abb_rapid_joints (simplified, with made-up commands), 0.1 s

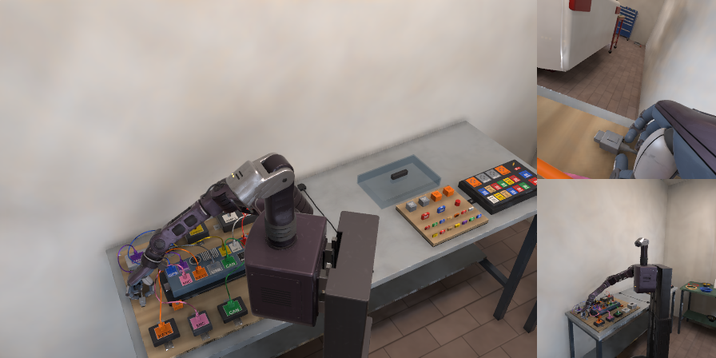R joints 59 36 -91 67 103 -25 -11, 547 -101 14, -17 31 -94, 87 49 1, 8, tips 15 25 91, 15 54 92, 5 37 63, -8 34 55, -18 33 50. Torso joints 772. Base. Camera -145 697 1311, 22 -72 -65, -97 -25 -6
MoveAbsJ [58.5,36.4,-91.1,67.2,103.0,-25.2,-10.5], v10, fine, tool0;
g_MoveTo 8.2;
Set_thumb [14.6,24.5,90.8];
Set_index [14.9,54.1,92.0];
Set_middle [5.3,36.6,62.5];
Set_ring [-8.0,34.3,55.3];
Set_little [-17.7,32.7,49.9];
Set_torso [772.0];
Set_base [0.0,0.0,0.0];

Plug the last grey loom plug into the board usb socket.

MoveAbsJ [58.5,36.4,-91.1,67.3,103.0,-25.2,-10.5], v10, fine, tool0;
g_MoveTo 0.9;
Set_thumb [14.6,29.5,90.8];
Set_index [14.9,49.2,92.0];
Set_middle [5.5,36.7,62.1];
Set_little [-17.6,32.7,50.0];
Set_base [0.0,0.2,0.0];
